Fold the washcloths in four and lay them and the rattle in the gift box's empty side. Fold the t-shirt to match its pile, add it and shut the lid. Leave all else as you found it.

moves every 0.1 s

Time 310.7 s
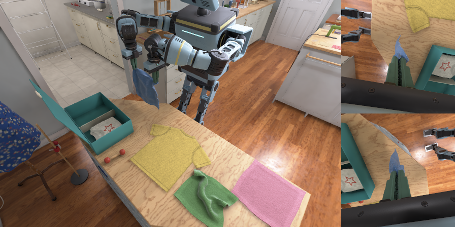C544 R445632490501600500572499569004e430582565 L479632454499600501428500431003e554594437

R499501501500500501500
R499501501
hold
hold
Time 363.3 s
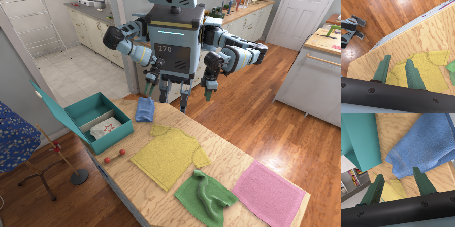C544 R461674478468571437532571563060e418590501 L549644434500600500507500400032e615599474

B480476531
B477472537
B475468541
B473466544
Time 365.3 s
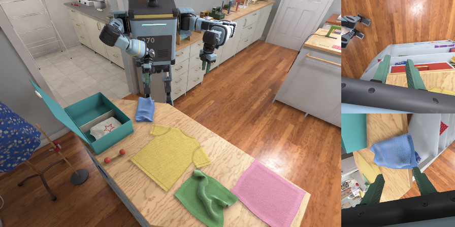C544 R459674508496571429504571570060e411590511 L557644503501600500547499412032e602599566

R499510499498499500500
R499515498496499500500
R498518497495499500500
R497520497495499500500
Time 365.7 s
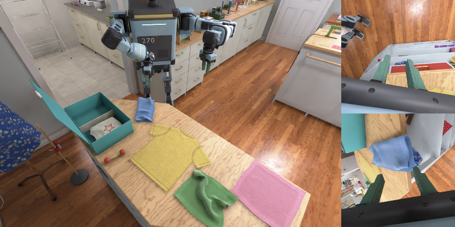C544 R458680507497567426503575567060e413596510 L557644503501600500547499412032e602599566

R497520497495499500500
R498520497495499500500
R499520497495499500500e503522501
R498520496495499500500e496527501
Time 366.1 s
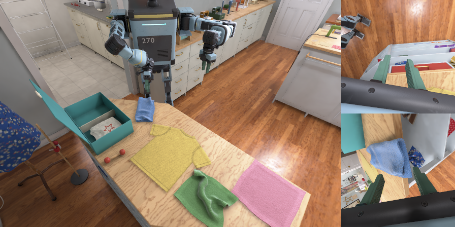C544 R457689505498561421502579561060e416605511 L557644503501600500547499412032e601599566

R498518494496499500500e490528501
R498517490498499500500e485524501
R499513486e483517501
R500509483e482512502
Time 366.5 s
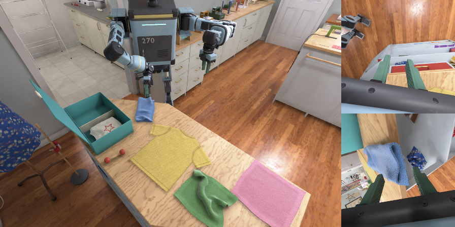C544 R456696502498558418501582558060e410616511 L557644503501600500547499412032e602599566

R500506482e482510502
R500503484e485507501
R500502488e490505501
R500500493e495502501
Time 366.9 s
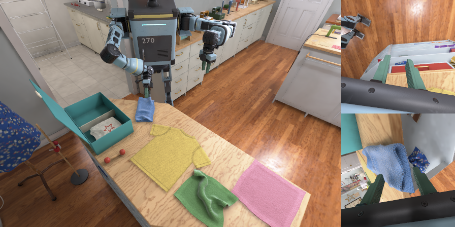C544 R456699494498558418501582558060e403619512 L557644503501600500547499412032e602599566

hold
hold
hold
R500500500499500500494
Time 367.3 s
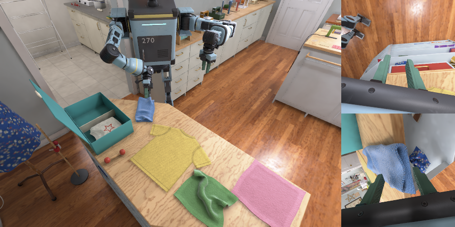C544 R456698494499558418501582558060e403619512 L557644503501600500547499412032e601599566

hold
hold
R500500500500500500494
hold
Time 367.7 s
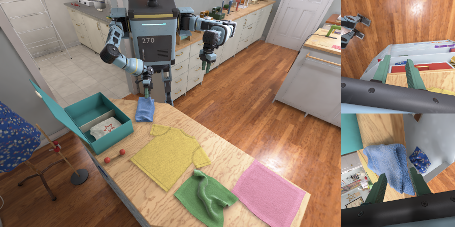C544 R456698494499557418501582557048e403619512 L557644503501600500547499412032e601599566

R500500500501500500494
hold
R500500500500500500494
hold
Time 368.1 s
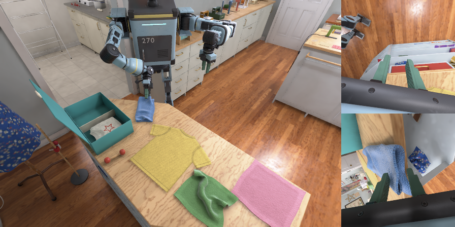C544 R456698494499558418501582558036e403619512 L557644503501600500547499412032e601599566

R500500500500500500494
hold
R500500500500500500494
hold
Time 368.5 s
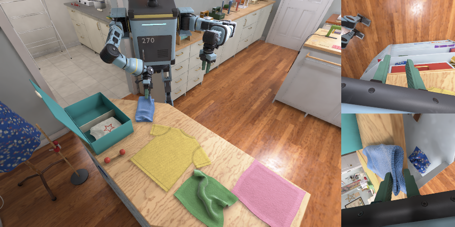C544 R456698494499558418501582558024e403619512 L557644503501600500547499412032e601599566

R500500500500500500494
hold
R500500500500500500494
hold
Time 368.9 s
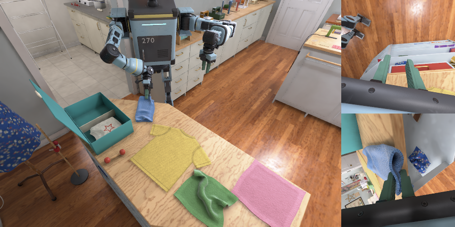C544 R456698494499558418501582558012e403619512 L557644503501600500547499412032e601599566

R500500500500500500496
hold
R500500500500500500497
hold
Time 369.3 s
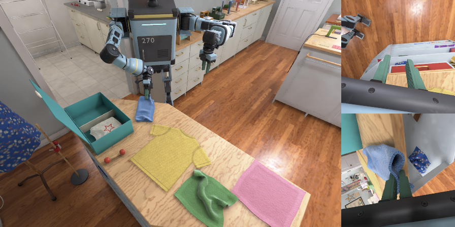C544 R456698494499558418501582558006e403619512 L557644503501600500547499412032e601599566

hold
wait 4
R500497501502500500500
R500493502505500500500e489498500
R500490502507500500500e482497500
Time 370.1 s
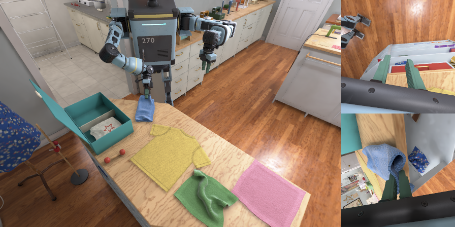C544 R456697494499560420501580560006e401618512 L557644503501600500547499412032e601599566

R500488503509500500500e483491499
R500486503510500500500
R500486503511500500500
R500487503511500500500
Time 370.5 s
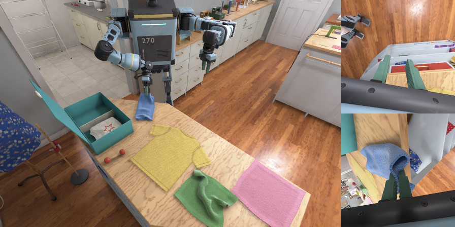C544 R456691495499572430501570572006e394613512 L557644503501600500547499412032e601599566

R500487503511500500500
R500488503511500500500
R500487503511500500500
R500487503512500500500
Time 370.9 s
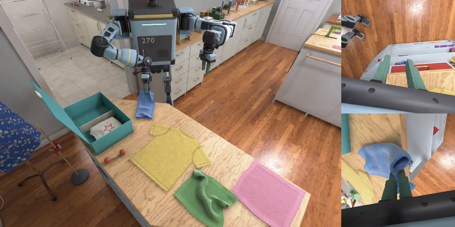C544 R456685497499582443502557582006e390606512 L557644503501600500547499412032e601599566

R500488502512500500500
R500488501511500500500
R500488502511500500500
R500488501511500501500e495486501
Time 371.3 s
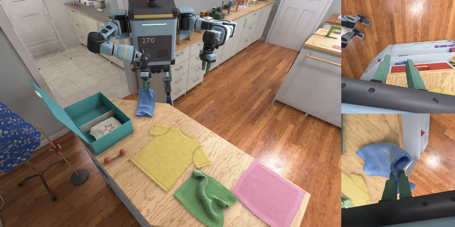C544 R456680498500591458502542591006e386601512 L557644503501600500547499412032e601599566

R499489501512500501500e496487501
R500488501511500500500
R500488501511500500500
R500490501509500500500
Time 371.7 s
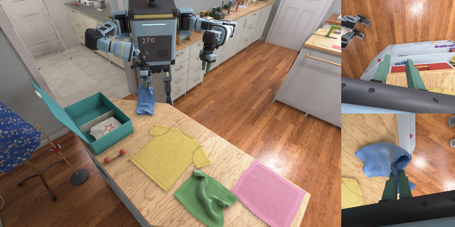C544 R456675498500596474501526596006e384596513 L557644503501600500547499412032e601599566

R500494500507500500500
R500497500
hold
hold
hold
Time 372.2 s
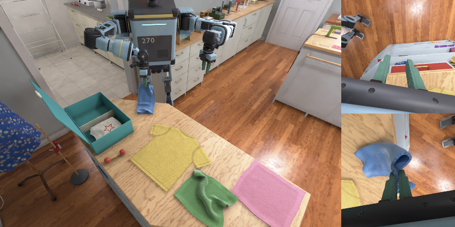C544 R456673498500598479502521598006e383596513 L557644503501600500547499412032e601599566

hold
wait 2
R500501499502500500500
R500502498505500500500
R500503496508500500500
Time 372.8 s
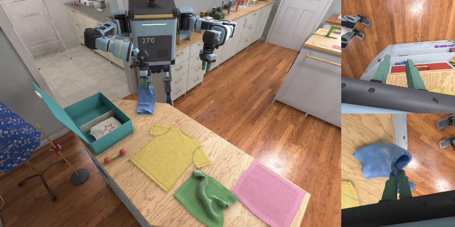C544 R456673498500599484501516599006e383596513 L557644503501600500547499412032e601599566

R500503494509500500500
R500503494510500500500
R500502494510500500500
R500503494510500500500
